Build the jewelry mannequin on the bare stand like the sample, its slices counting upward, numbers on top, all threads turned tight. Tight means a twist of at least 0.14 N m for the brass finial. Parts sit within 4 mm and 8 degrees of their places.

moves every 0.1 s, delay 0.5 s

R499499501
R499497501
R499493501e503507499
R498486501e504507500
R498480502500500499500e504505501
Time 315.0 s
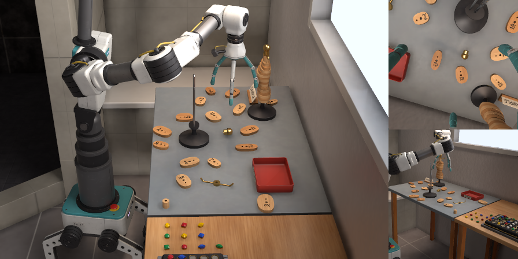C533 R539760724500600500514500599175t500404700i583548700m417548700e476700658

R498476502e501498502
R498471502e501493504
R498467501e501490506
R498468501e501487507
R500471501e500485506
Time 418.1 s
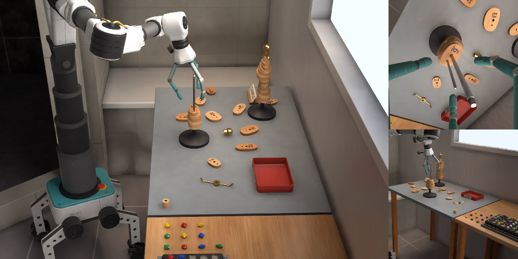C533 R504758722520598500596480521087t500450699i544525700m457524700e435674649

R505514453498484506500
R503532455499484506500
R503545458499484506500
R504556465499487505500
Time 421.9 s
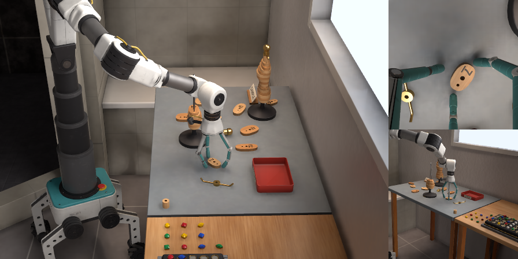C533 R518816682500600500575500566067t500475700i541524700m459524700e443695655

hold
Ri493496499m508496499
Ri489496498m511496499
Ri485495497m515495498
Ri481496496m518496497
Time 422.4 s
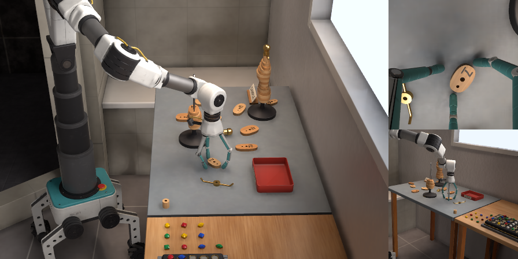C533 R518816682500600500575500566063t500475700i539522700m461522700e443695655

Ri478496496m521497496
Ri476498495m524498495
hold
hold
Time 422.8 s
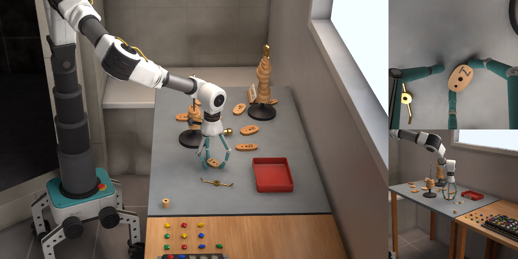C533 R518816682500600500575500566053t500475700i534517700m467517700e443695655

R498493501
R498484502500501500500
R497469505500503500500
R496455509500506500500
R494442514500509500500
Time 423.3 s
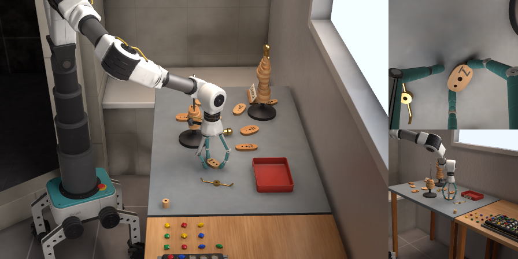C533 R518816682500600500575500566052t500475700i532517700m468516700e443695655

R492434518500512500500
R490429522500514500500
R489428524500516500500
R488428526500517501500
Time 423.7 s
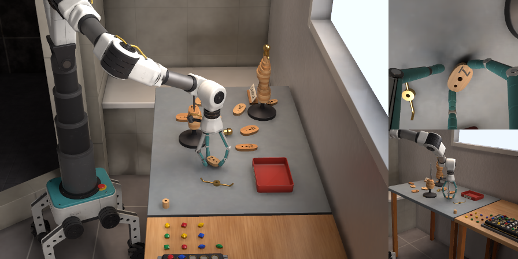C533 R517812683500600500576500565052t500475700i532517700m468516700e442692654

R488429526500517501500
R487430526500517501500
R486430528500518501500
R484432531500518501500
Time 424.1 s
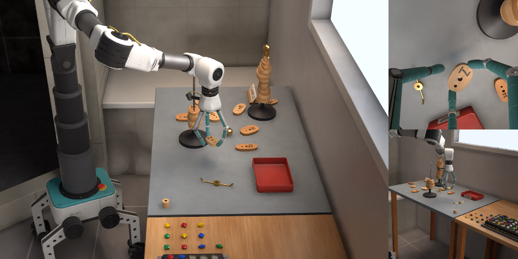C533 R515787689501600500585499552052t500475700i532517700m468516700e437679650

R483436535500517501500
R481447540500515501500
R479459544500513500500
R479477546500511500500
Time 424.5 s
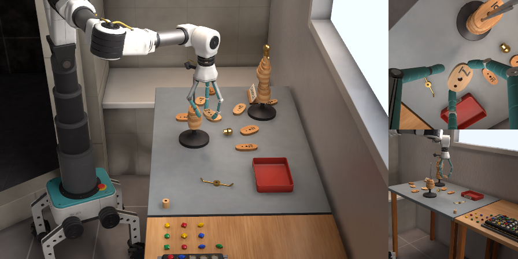C533 R512766697500600500593500536052t500475700i532517700m468516700e435674649

R479492544500509500500
R484502536500506501500
R488505525501504501500
R493504513
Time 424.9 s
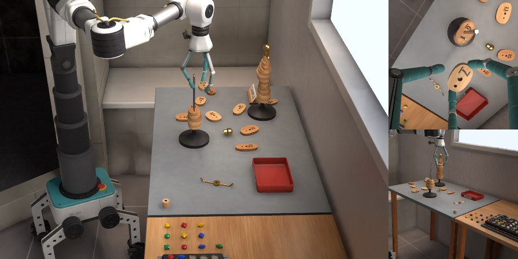C533 R506742710500600500599500513052t500475700i532517700m468516700e438676650

hold
hold
hold
hold
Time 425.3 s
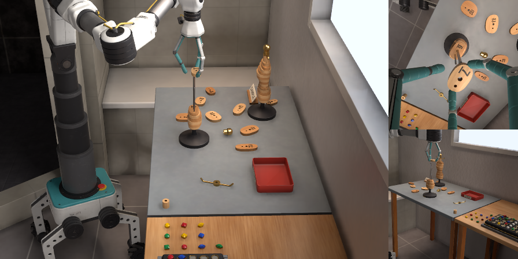C533 R500739724500600500600500504052t500475700i532517700m468516700e443681654

R498499501
R498501501
R498503501499500500500
R499504501
R499504501
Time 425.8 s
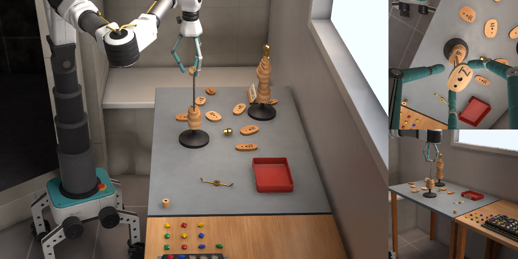C533 R499740727499600500600501502052t500475700i532517700m468516700e444683654

R499504501
R498504501
R498504501
R498504501
